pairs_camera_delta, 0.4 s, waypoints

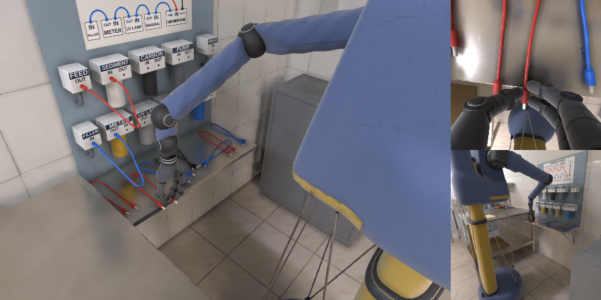R -219 186 1220, -6 82 58, 63 -42 66, 7, tips 0 -17 176, 15 11 178, -15 14 178. Base. Camera 1644, 4 -82 -57

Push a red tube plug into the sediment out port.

position x=+26 y=+17 z=-14 rotation rx=-0.1 ry=+0.6 rz=-0.5 grip=-7 thumb thumb_x=+0 thumb_y=+7 thumb_z=-3 index index_x=+0 index_y=-5 index_z=-2 middle middle_x=+0 middle_y=-5 middle_z=-2 | base forward=+0 left=+0 turn_left=+0.0
